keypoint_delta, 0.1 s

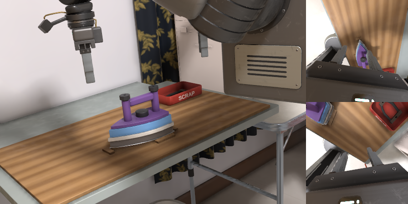R 130 245 1195, 0 100 0, 3 0 100, 60. L -183 225 946, 0 100 0, -20 0 98, 60. Base. Camera 1237, -3 31 95, 99 10 0

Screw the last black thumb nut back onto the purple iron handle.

done
